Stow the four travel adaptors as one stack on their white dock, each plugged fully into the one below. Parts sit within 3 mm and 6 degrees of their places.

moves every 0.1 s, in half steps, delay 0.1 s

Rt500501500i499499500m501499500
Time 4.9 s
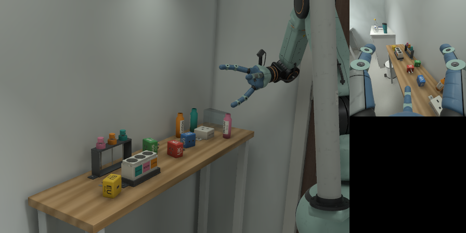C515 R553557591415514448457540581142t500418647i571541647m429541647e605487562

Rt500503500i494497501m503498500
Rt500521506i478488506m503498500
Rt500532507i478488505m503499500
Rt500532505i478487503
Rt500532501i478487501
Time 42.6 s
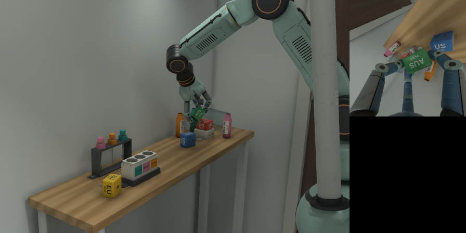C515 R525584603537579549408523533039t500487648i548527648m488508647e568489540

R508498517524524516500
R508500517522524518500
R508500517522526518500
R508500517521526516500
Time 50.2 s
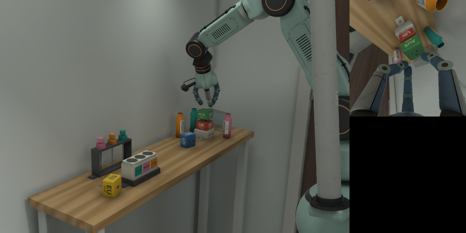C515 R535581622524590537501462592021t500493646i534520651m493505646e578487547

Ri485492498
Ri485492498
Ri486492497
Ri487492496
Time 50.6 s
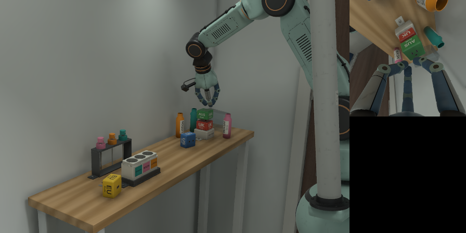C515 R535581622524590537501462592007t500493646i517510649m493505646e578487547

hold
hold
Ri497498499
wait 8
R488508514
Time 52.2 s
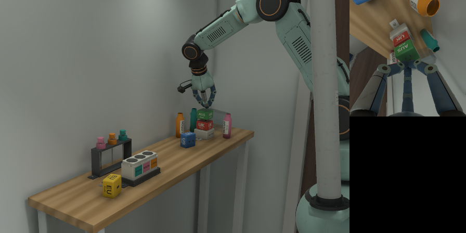C515 R531585627524590537501462592000t500493646i507504647m493504647e574491551

R500526503
R501532501
R501536504t500498502
R501538504t500496503i497495498
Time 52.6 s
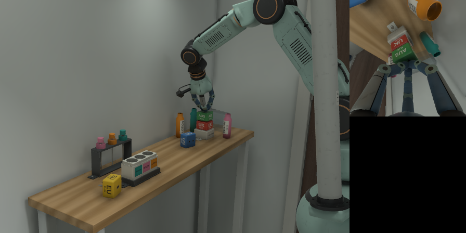C515 R531589627524590537501461592000t500496644i507506646m493506647e572493552

R501544507t500493504i497491497
R501544510t500489506i497486496
Rt500485508i496482496
Rt500481509i496480495
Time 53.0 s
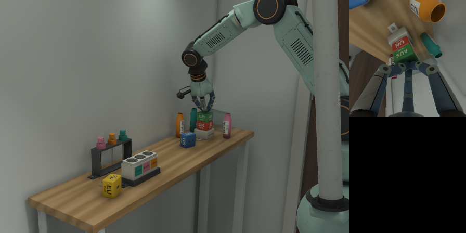C515 R531589627523589538501460592000t500498643i506508645m492507647e572493552

Rt500479510i497480496
R501540510
R500522508
R498500507496500498500
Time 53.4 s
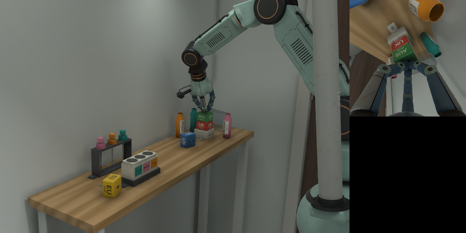C515 R531589627523589539501460592000t500496645i505506647m492506647e572493552

R492476497496498501500t500499500i499500498
R482462478494494505500t500505496
R469478452493486513500
R458512432490482518500t500504497
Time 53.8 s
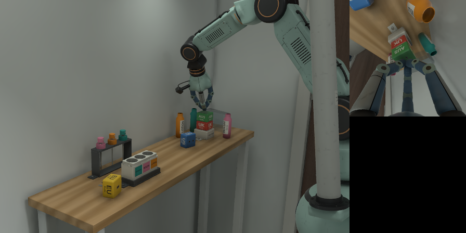C515 R529584626521591536500463593000t500490647i507501646m494504646e574491550

R454528425489480524500t500502499
R456528421491478525500
R460530417491478525500
R464532418489480524500
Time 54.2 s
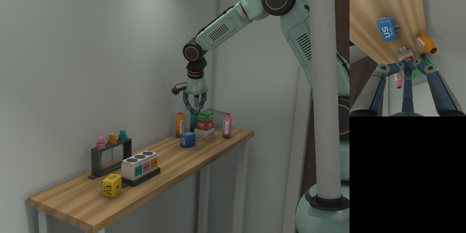C515 R519588610502595532491469595000t500491646i508503646m494504646e577485544

R466530425491482522500
R469528435492484518500
R477528455495488513500
R486532480497494508500
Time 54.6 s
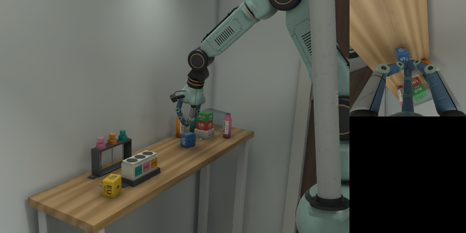C515 R511595594483595525482472594000t500491646i508503646m494504646e579483539

R493522493
R499508499
hold
hold
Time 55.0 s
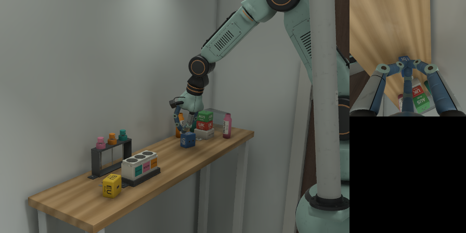C515 R509599591479595523481473594000t500491646i508503646m494504646e578483540

Rt500497501i503503501m490505501
Rm491505500
Rm486507503
Rt500499500i501501500m479512506
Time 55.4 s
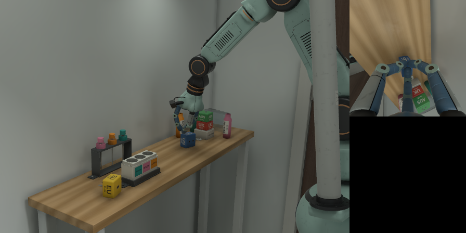C515 R509599591479595523481473594007t500490647i509505647m488507646e578483540

Rm479512505
Rm479512503
Rm480512500
Rm481511499
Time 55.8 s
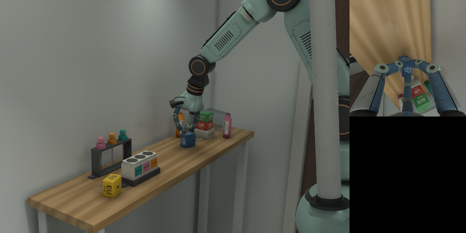C515 R509599591479595523481473594026t500489647i510506647m465520652e578483540

Rm483510497
Rm485509496
Rm487507495
hold
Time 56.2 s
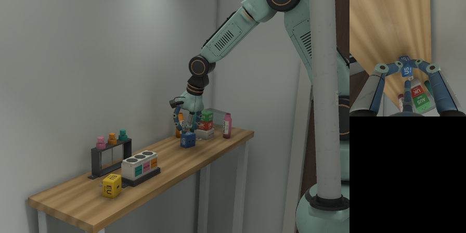C515 R509599591479595523481473594043t500489647i510506647m444532650e578483540

R500504500
R499520501
R496536504
R494542505
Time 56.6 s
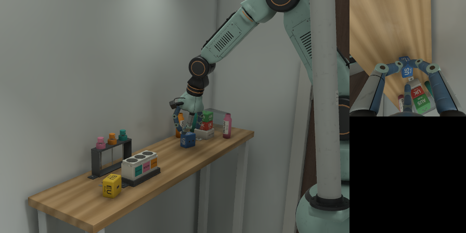C515 R509601591479595523481473594049t500489647i510506647m436537647e577484541

R497538506
R500530506
R503520506
R501510504
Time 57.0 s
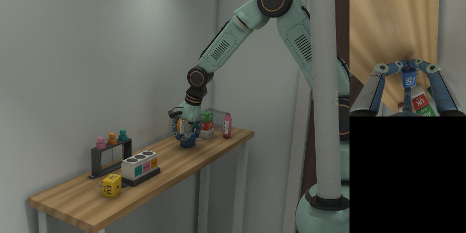C515 R508609592479595523481473594049t500489647i510506647m435537646e573488544

R501504501
hold
hold
Rm506497501
Rm513493503
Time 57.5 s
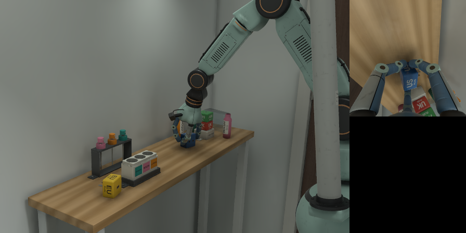C515 R509610592479595523481473594049t500489647i510506647m435537646e572488545

Rm513493503
Rm510494501
Rm507496500
Rm505497499
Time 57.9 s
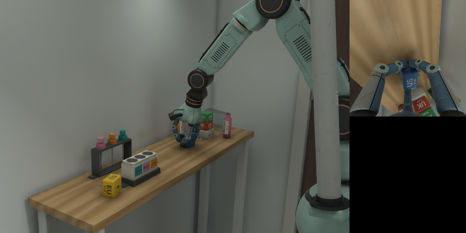C515 R509610592479595523481473594039t500489647i510506647m448530649e572488545

Rm506497499
Rt500499499m507496499
Ri499500500m509495499
Rt500500499i498501500m511494500
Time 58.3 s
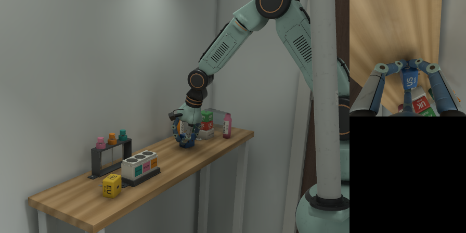C515 R508610592479595523481473594038t500488647i511505647m451528648e572488545

Rt500502500m512493500
Rt500503500i497504500m512493500
R500496500
R500474500500498497500
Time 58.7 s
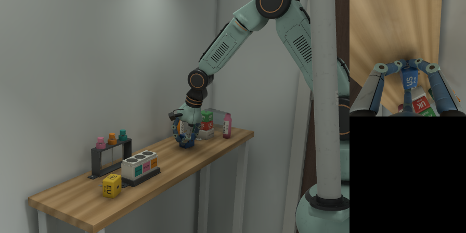C515 R509610592479595523481473594037t500487647i511505647m452528648e572488545

R503450500500496494500
R510448502503488486500
R517460503505478479500
R520472506506474475500
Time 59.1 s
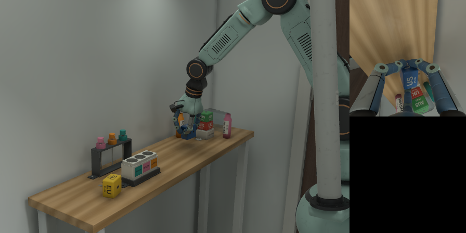C515 R510601593484596523472473592037t500488647i511506647m452528648e575486542

R522482506505474473500
R521488508505474473500
R521488511505474470500
R518486510505476470500
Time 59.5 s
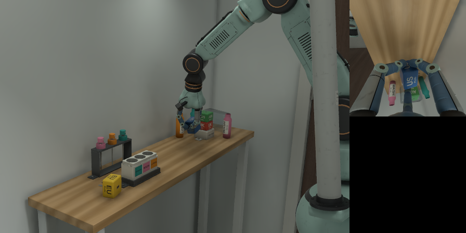C515 R515597594498597526450477583037t500488647i511506647m452528648e576485541

R518484510507476472500
R517480512507476472500
R515478513505476470500
R514478515507476469500
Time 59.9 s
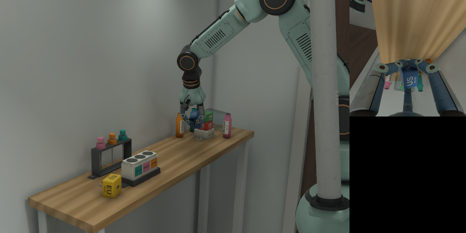C515 R520593597514594531431487571037t500488647i511506647m452528648e574486541

R514478515507476469500
R512480513505478470500
R514482515505478470500
R515482516507478469500
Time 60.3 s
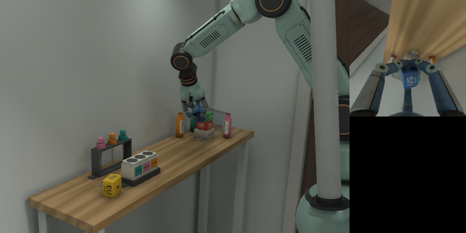C515 R523588601528588539418501558037t500488647i511506647m452528648e571488541

R514482517507478469500
R514484517505478470500
R514486517504478469500
R514488520504478469500
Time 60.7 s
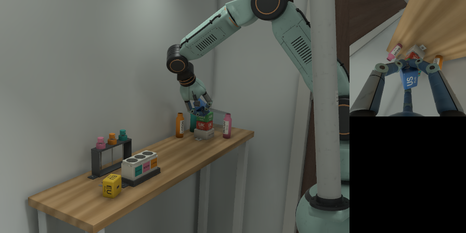C515 R527584605540578548412518544037t500488647i511506647m452528648e568490541

R515488522505478468500
R515488522505480468500
R513490523504480469500
R512490524504480469500
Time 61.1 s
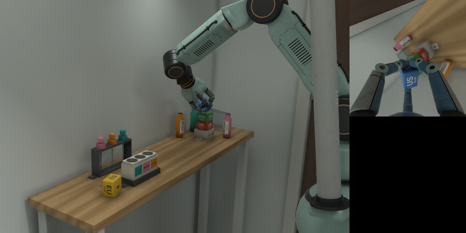C515 R530581610549566557413539530037t500488647i511506647m452528648e565492542

R512490524502480468500
R512488524502480468500
R512488524505480468500
R511488523505480468500
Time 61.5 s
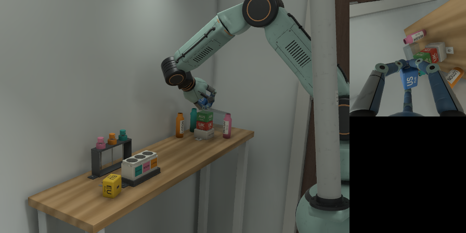C515 R533578616554552566421559518037t500488647i511506647m452528648e562495543

R508488523502482468500
R506492521501484469500
R507496519502486473500
R504504516504488477500
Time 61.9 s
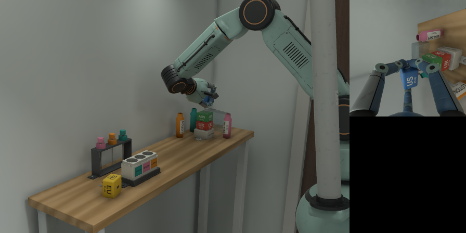C515 R534576621555538574435575510037t500488647i511506647m452528648e560497544

R502514511502492482500
R500524506502496490500
R500526503500498497500
R500518500
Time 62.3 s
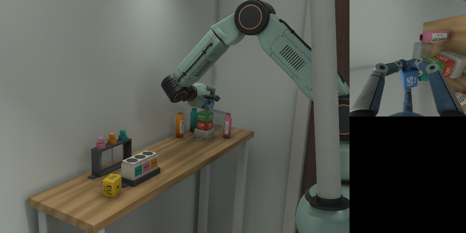C515 R535579623555530578443582508037t500488647i511506647m452528648e558500546

hold
hold
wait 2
R500504500
R499508499
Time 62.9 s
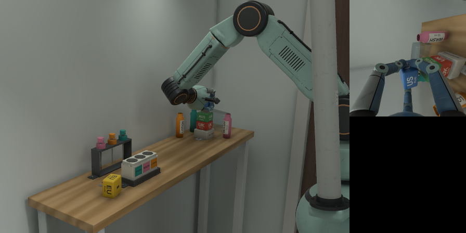C515 R535581623555531578443582508037t500488647i511506647m452528648e557501547

R499510499
R500510500
R501512501
R501514499
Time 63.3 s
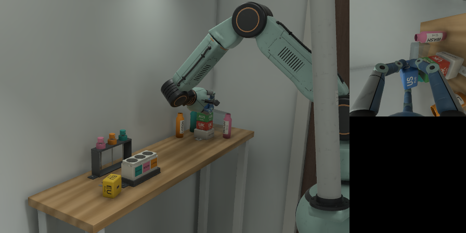C515 R535583623555531578443582508037t500488647i511506647m452528648e556503547

R500514500
R500514500
R500510500499500501500
hold
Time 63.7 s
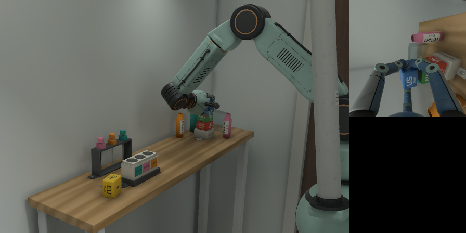C515 R535585623555531578443582508037t500487647i511505647m452527648e555504548

hold
hold
hold
Rt500494499i505503500m492505500
Rm488507498
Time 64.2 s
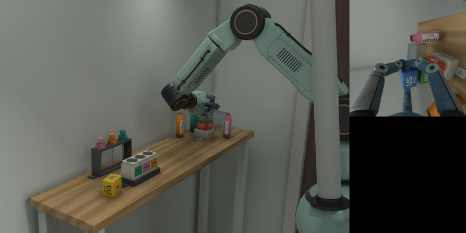C515 R535586623555531578443581508038t500487647i511505647m451526648e555504548

Rt500494498i505503499m488507498
Rt500492500i506503500m491505499
Rt500496501i504502500m496503500
Rt500499501i502502500m497503500
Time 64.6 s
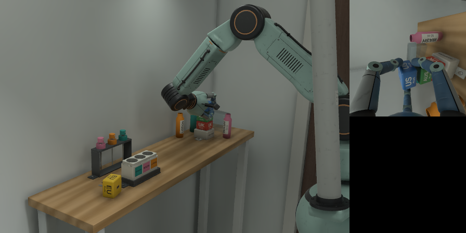C515 R535586623555531578443582507059t500478646i517509647m438534647e555504548

Ri500501500m497503500
Rm498502500
Rt500501500
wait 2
R500494500494500503500
R500490500487500510500
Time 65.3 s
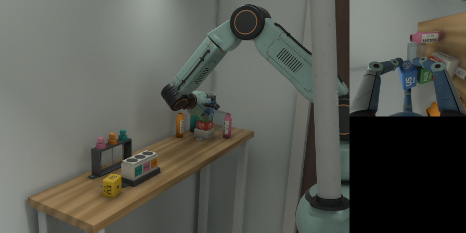C515 R535586623555532577443582507062t500479647i518510647m435537647e555504548

R501484501481500515500
R501480501475498518500
R501478501471498519500
R503476500470498520500
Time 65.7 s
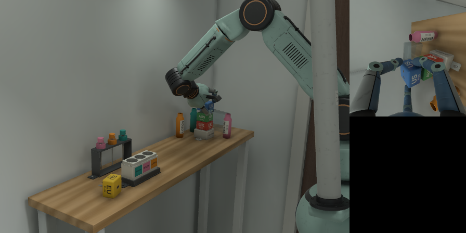C515 R535583623549549572434575494061t500479647i518510647m435537647e561497546

R501474501470498520500
R503474503470498520500
R503476503468498522500
R503478503468498522500
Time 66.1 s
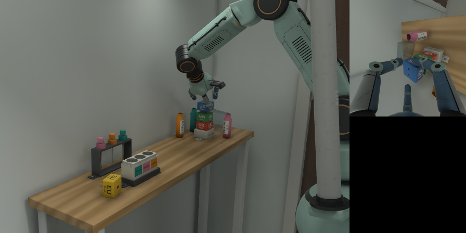C515 R535578623539571558424561477061t500479647i518510647m435537647e571489545

R503478503471498519500
R501480501473498518500
R501484501478498515500
R501488501484500512500
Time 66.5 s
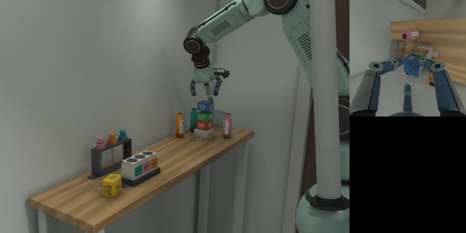C515 R535574622527587542417543465061t500479647i518510647m435537647e578485545

hold
R500498500
hold
hold
Rt500515499i490494500m512493502
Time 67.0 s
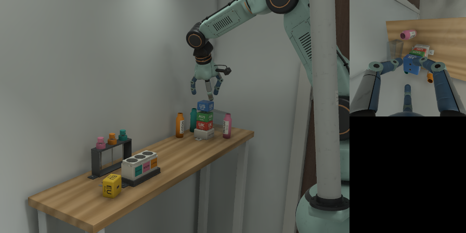C515 R535573622524590537415538463061t500479647i518510647m435537647e580485545

Rm521488504
Ri489494499m521488503
Ri493496498m518490502
Rm517491501
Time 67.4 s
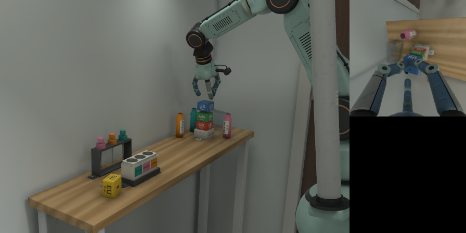C515 R535573622524590537415538463030t500493646i508505647m455526650e580485545

Rm516491500
Rm515491500
Rm515491499
Rm515491498
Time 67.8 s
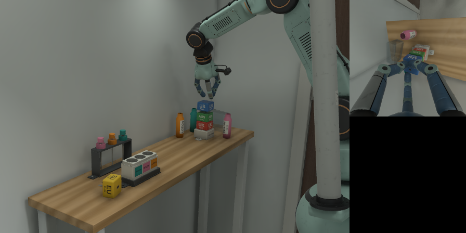C515 R535573622524590537415538463015t500493646i508505647m473516651e580485545

Rm516491496
Rm515492496
hold
Rm505497498
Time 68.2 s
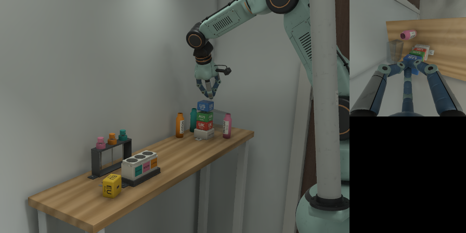C515 R535573622524590537415538463001t500493646i508505647m491505647e580485545

hold
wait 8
R488508514
R477516528
R478524526
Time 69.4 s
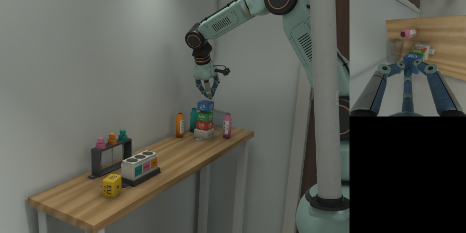C515 R534574624524590537415538463000t500493646i508504647m492505647e579486546

R485526517
R494526508
R500526503
R503530503i497500499m503498498
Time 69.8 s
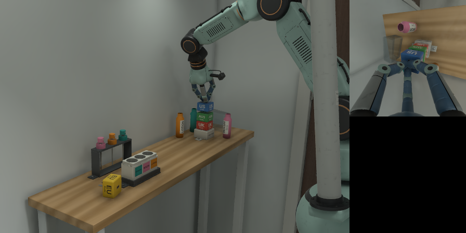C515 R531579627524590537415538463000t500492646i507503645m492504647e575490550

R501534504m506499497
R503538506i496502500m508499497
R505542506i496505502m509502498
R505542506i497509503m511504498
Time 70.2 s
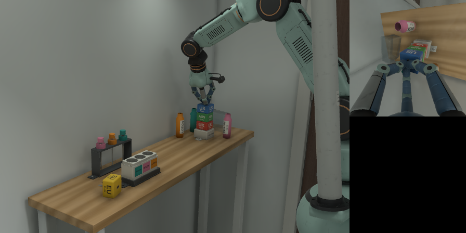C515 R530581627523589538415538463000t500490647i505499643m493500644e574490550

Ri497512504m513509500
hold
R507540507i503508504m503508502
R507536507i505512504m504512501
R505514506i506517505m505516502
R503488503496500498500i508521507m504516503
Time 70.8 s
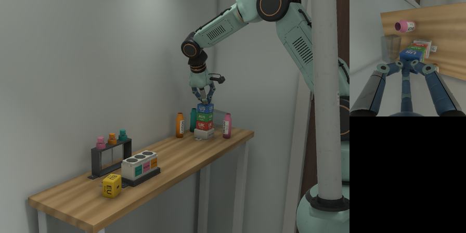C515 R530581627523589539415538463000t500488648i504499643m493499644e574490550

R489466486497500503500i507517506m505516503
R470454462500502508500t500502499i502505503m503504500
R455472438502504514500i497492498m500492498
R446500422502506517500i495488497m499489498
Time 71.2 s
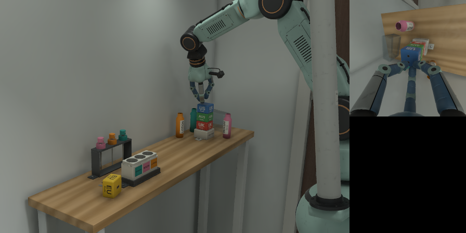C515 R528575624521590537414535463011t500494646i511516650m496515648e576488547

R442516415502506517500i496491496m499492498
R442518412504506519500
R446518411504506521500i497497498m501497499
R449516408504504521500
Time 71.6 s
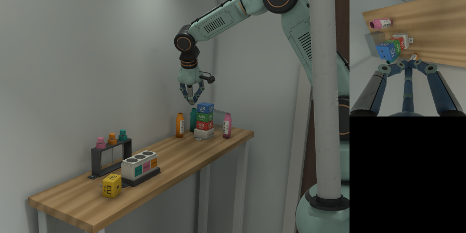C515 R515577606511591539409525468000t500493646i508505647m494506646e576484540

R452514408505504523500
R452514408505504523500
R453514407504502524500
R455514408504500524500
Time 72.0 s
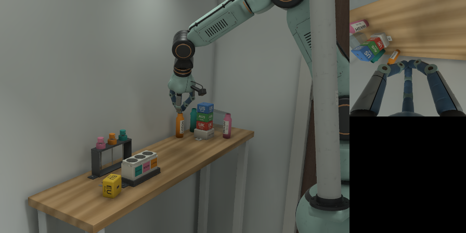C515 R504580586497590543405510472000t500493646i508505647m494505646e577481532

R458514408502500526500
R458516405501500524500
R459516404499498525500
R460516405496498525500
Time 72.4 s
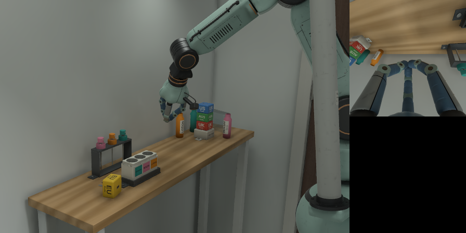C515 R494583565481587545404493472000t500493646i508505647m494505646e577480526

R462516404496498525500
R462514404495496524500
R461514403492496524500
R462514404491496525500
